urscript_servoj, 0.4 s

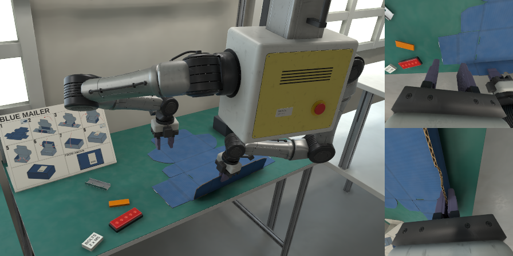R joints 10 17 -73 108 6 -88 147, 246 5 865, 18 5 -98, -94 -28 -19, 3. L joints 63 56 -101 127 56 -73 77, 340 235 1003, 0 0 -100, 0 -100 0, 40. Torso joints 542. Base. Camera -767 589 1733, 80 -34 -49, -35 -93 7
servoj([0.1813, 0.2992, -1.2668, 1.8804, 0.0994, -1.5417, 2.5701]) # right
rq_move(248) # right
servoj([1.0928, 0.9772, -1.7669, 2.2086, 0.9767, -1.2823, 1.3463]) # left
rq_move(147) # left
set_torso([0.542])
set_base([0.000, 0.000, 0.0000])

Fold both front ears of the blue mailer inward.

servoj([0.1886, 0.3396, -1.2889, 2.0371, 0.0763, -1.6369, 2.5316]) # right
rq_move(185) # right
servoj([1.0884, 0.9611, -1.7737, 2.2120, 0.9612, -1.2881, 1.3432]) # left
rq_move(155) # left
set_base([0.000, 0.000, 0.0001])
